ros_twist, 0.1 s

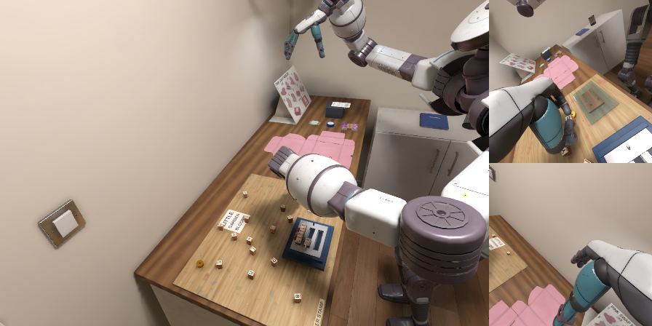R 620 -310 1376, 0 0 -100, 100 0 0, 119, tips 21 -14 152, 30 130 154, 6 130 155. L 618 120 955, -1 -2 -100, 33 94 -2, 3, tips 24 -41 134, 27 -73 136, 9 -56 79. Base. Camera 642 915 1644, 19 -81 -56, -98 -18 -8

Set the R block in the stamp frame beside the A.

right_twist: {linear: {x: 0.000, y: 0.000, z: 0.000}, angular: {x: 0.00, y: 0.00, z: 0.00}}
right_gripper: {position: 0.119}
right_thumb: {thumb_x: 0.000, thumb_y: 0.000, thumb_z: 0.000}
right_index: {index_x: 0.000, index_y: 0.000, index_z: 0.000}
right_middle: {middle_x: 0.000, middle_y: 0.000, middle_z: 0.000}
left_twist: {linear: {x: -0.025, y: 0.146, z: -0.003}, angular: {x: -0.05, y: 0.00, z: 1.54}}
left_gripper: {position: 0.000}
left_thumb: {thumb_x: 0.000, thumb_y: 0.000, thumb_z: 0.000}
left_index: {index_x: 0.000, index_y: 0.000, index_z: 0.000}
left_middle: {middle_x: 0.000, middle_y: 0.000, middle_z: 0.000}
cmd_vel: {linear: {x: 0.000, y: 0.000}, angular: {z: 0.00}}
